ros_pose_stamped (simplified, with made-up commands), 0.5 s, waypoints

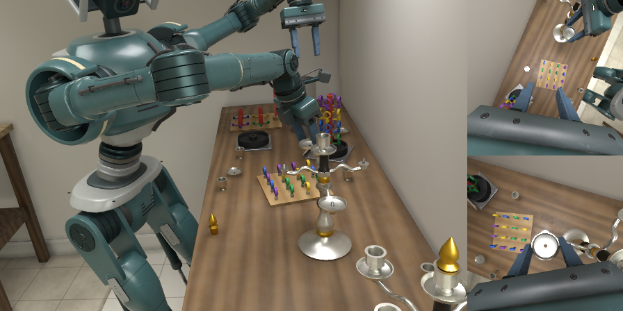R 475 76 1024, 21 27 -94, 77 -63 -1, 53. L 421 298 1185, 17 -29 -94, -86 -51 0, 44. Base. Camera 708 -873 1439, -38 83 -41, 92 37 -10
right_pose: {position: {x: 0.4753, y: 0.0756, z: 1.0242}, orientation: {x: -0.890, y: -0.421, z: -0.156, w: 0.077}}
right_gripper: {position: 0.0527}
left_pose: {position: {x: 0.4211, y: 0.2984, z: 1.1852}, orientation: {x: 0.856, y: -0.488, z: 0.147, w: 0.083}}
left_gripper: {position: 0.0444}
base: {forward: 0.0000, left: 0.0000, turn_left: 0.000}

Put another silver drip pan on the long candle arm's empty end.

right_pose: {position: {x: 0.4897, y: 0.0901, z: 1.0083}, orientation: {x: -0.890, y: -0.421, z: -0.158, w: 0.077}}
right_gripper: {position: 0.0427}
left_pose: {position: {x: 0.4208, y: 0.2984, z: 1.1852}, orientation: {x: 0.856, y: -0.488, z: 0.147, w: 0.084}}
